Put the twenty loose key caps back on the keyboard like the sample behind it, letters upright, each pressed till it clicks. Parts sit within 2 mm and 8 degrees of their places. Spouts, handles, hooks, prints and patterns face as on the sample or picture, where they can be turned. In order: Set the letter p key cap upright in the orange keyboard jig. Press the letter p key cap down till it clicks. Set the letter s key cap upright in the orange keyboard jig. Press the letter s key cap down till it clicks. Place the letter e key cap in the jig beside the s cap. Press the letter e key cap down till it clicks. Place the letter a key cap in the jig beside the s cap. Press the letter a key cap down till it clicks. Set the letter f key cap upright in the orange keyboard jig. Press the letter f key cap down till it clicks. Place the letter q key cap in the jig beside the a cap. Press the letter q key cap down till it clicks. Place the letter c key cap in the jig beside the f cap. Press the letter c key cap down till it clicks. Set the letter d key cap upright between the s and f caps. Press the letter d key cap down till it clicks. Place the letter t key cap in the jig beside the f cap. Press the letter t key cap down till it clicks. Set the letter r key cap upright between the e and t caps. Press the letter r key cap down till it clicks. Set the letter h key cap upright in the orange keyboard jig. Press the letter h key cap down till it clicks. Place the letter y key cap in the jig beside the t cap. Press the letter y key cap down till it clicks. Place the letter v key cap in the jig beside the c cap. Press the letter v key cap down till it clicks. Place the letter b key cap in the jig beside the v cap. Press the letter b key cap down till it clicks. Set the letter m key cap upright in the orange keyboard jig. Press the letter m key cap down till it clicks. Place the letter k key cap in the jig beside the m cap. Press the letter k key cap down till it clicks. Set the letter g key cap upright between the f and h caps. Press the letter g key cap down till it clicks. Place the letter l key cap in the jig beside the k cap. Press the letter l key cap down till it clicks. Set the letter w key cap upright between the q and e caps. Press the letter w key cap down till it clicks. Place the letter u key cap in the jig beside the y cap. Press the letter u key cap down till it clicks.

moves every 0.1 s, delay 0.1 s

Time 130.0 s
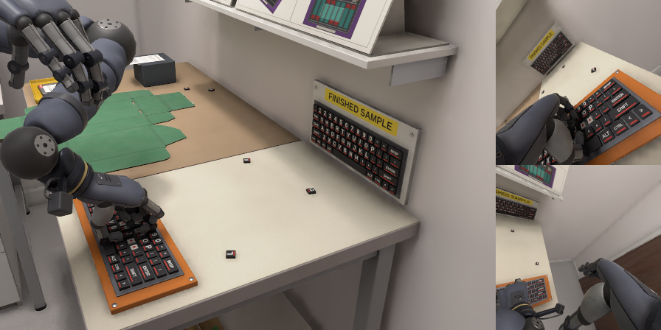C528 R444537379500600500594500467096t515488623i521606624m504606625r487607622l472604602e385505316 L451612404503599511411507455014t516473604i517432607m506456574r490459566l479461559e436547465

L501510502
Lt501499502i501503500m500500498r500500498l500500499
L501508502t501498501m500500497r500500497l500500497
L501503502m500500497e501496500
L501497502i500502500m500500497r500500497e502488498
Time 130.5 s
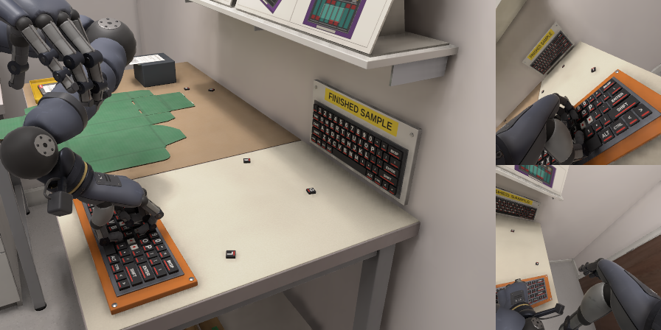C528 R444537379500600500594500467096t515488623i521606624m504606625r487607622l472604602e385505315 L451612404503599510411507455013t516473604i518433607m506456573r491459565l479461559e436547465

L501489501i499500500m500500497r499500497l501499498e502483497
L503484504499498501500t500503502i499497501m500500504r499500502l500500502e502478502
L507486512497495504500t500503501r500500502l500500502e501479514
L515490524495490505500r500500502l500501503e498488527
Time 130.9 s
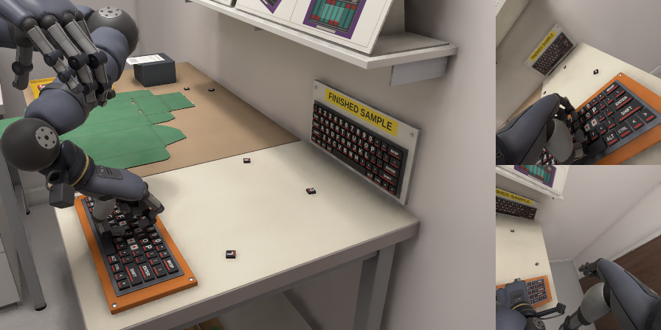C528 R445537379500600500594500467096t515488623i521606624m504606625r487607622l472604602e386504316 L452609405501599511411506454011t517472605i517434607m506456570r490460562l479460556e437540465

Re501502500 L524493537495484502500m500500501r500500502l500500502e496494535
L531496547496480498500e493498539
L533498552497478497500e492499536
L534498553497477497500e491498533
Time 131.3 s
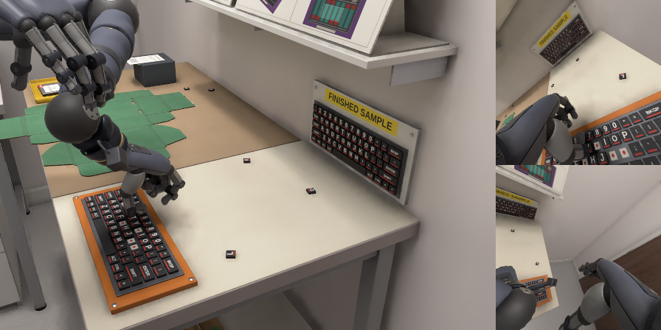C528 R445538379500600500594500467096t515488623i521606624m504606625r487607622l472604602e386505315 L461606419497600504423500436015t517474606i517432608m506456574r490460565l478461559e436537479

L533500552497477496500e490501531
L534499552497477495500e490499527
L534501553498477496500
L534501553499477496500
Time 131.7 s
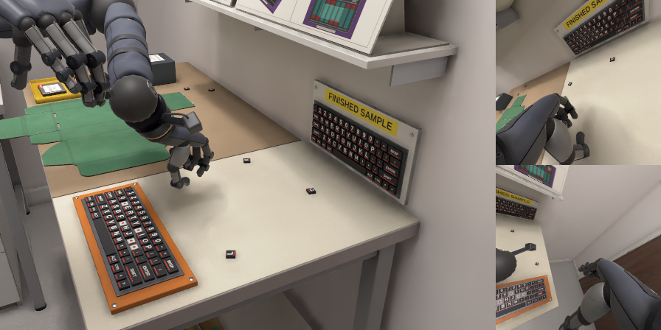C528 R445537379500600500594500467096t515488623i521606624m504606625r487607622l472604602e386505316 L475605442502600498448500414015t517474606i517432608m506457574r490460566l478461560e431536492

L533502552499477495500
L533506550499477495500e497504506
L532514549499478495500e499506501
L528518543500481496500e502509495
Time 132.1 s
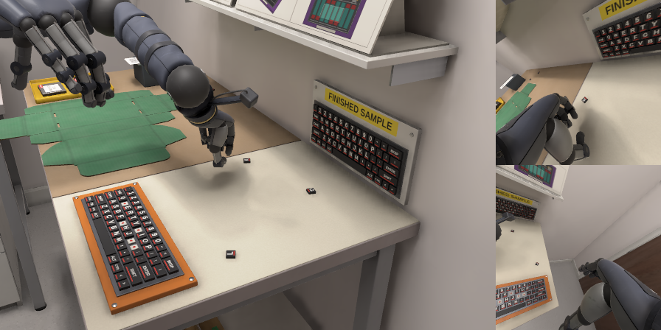C528 R445537379500600500594500467096t515488623i521606624m504606625r487607622l472604602e386505316 L490606464509600498480500402015t517474606i517432608m506457574r490460566l478461560e429538498

L520517532501486497500e502512493
L512511518501491498500e501511494
L505505507500496498500
hold
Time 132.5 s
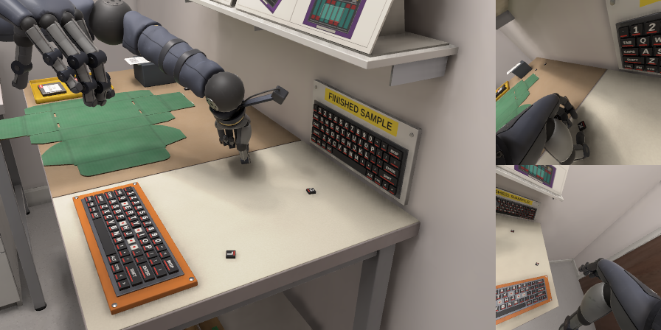C528 R445537379500600500594500467096t515488623i521606624m504606625r487607622l472604602e386505316 L499613478513599501502500400015t517474606i517432608m506457574r490460566l478461560e429542495

L499500499
hold
L499503500t500495500i500505500
L499507501500499500500
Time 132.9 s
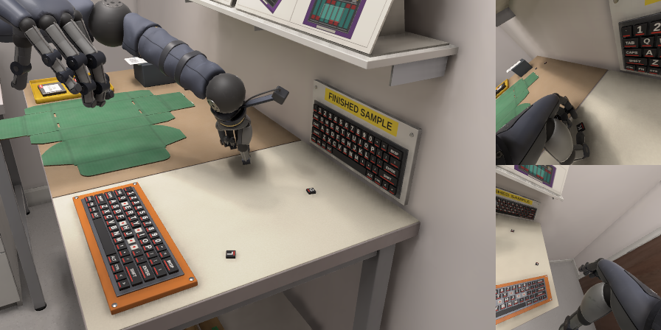C528 R445537379500600500594500467096t515488623i521606624m504606625r487607622l472604602e386505316 L499613479514599500503500400015t517474606i517432608m506457574r490460566l478461560e429543495

L499510501i501505500
L499507500i501505500
L500503499i501505500
L500501499t500499500i500505500
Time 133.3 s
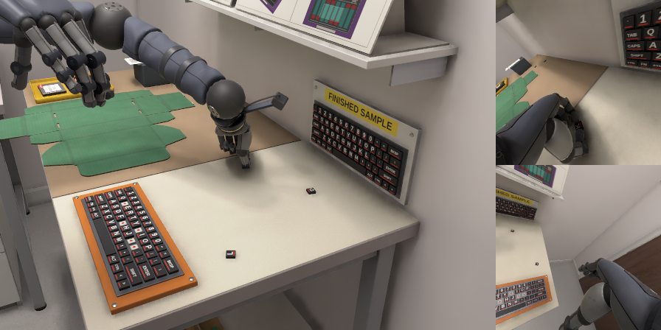C528 R445537379500600500594500467096t515488623i521606624m504606625r487607622l472604602e386505316 L499617479514599501504500400007t517469606i518437608m506457574r490460566l478461560e429544495

Lt500498500i500505500
Li500503500
L500499500i500501499l501500499
L500495500t501497498i501503498m500500497r500500497l501500497
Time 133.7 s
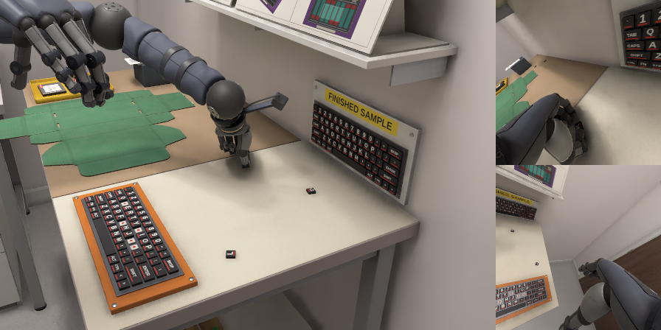C528 R445537379500600500594500467096t515488623i521606624m504606625r487607622l472604602e386505316 L499617479514599501504500400004t517468606i518442608m506457574r490460566l478461560e429544495

L498487497500503501500
L493478490500510500500t500496498i501505498m500500497r500500497
L487474480500521500500m500500497r500500497l500500498
L479479469500533500500m500500497l501500498e489484523
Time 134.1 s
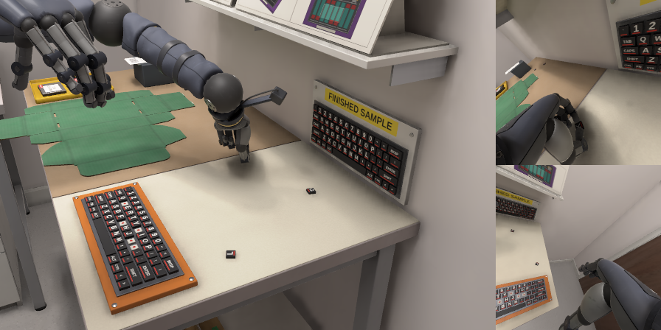C528 R445537379500600500594500467096t515488623i521606624m504606625r487607622l472604602e386505316 L499613478513599500501500400003t518467606i519441608m506457572r490460563l479461557e428542497

L474486460500542500500m500500497r500500497l501499498
L472494455500547500500m500500497r500500497l500499498
L471499454500548501500
L472500453499548501500m500500497r500499498l500499498e489496516
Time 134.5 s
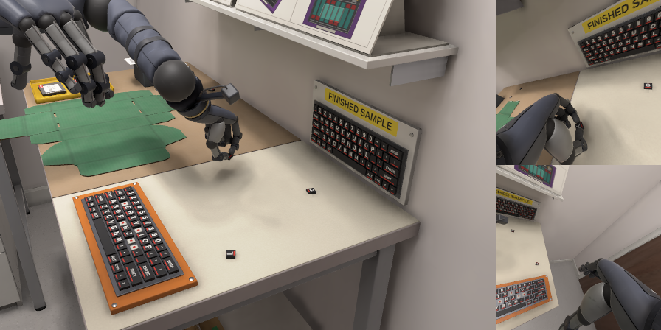C528 R445537379500600500594500467096t515488623i521606624m504606625r487607622l472604602e386505315 L488605461512599493444501417003t517467607i518441608m507456568r490460560l479460554e423537507

L472501453499548500500e490496514
L471500452499549500500e493496509
L471500452500549500500m500499499r500499499
L472500452500548501500
